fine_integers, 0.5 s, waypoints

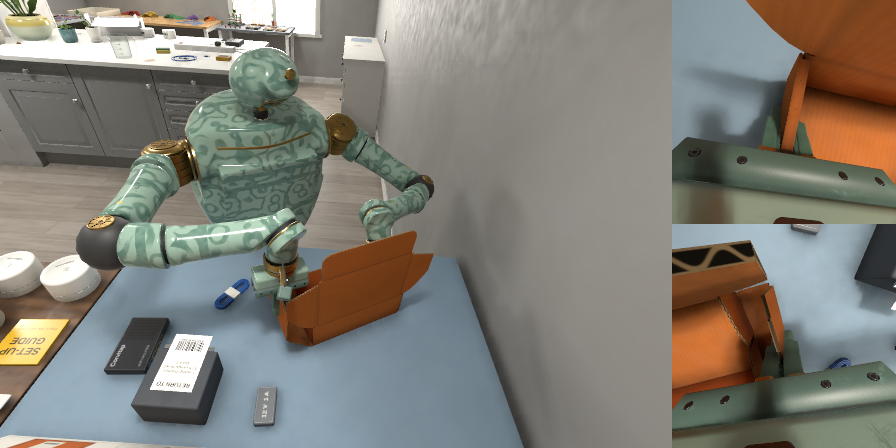R 496 -115 92, 5 -12 -99, -7 -99 11, 2. L 529 175 24, 48 -2 -88, -6 -100 -1, 9. Base. Camera 922 -243 690, -66 41 -63, 49 87 5
49589,-11536,9237,30242,-955,886,227,52861,17461,2369,30337,-963,7833,908,0,0,0

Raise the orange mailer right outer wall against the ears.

49934,-9306,10517,29903,-868,945,4988,53133,17447,1417,30278,-982,7971,665,-2,7,3
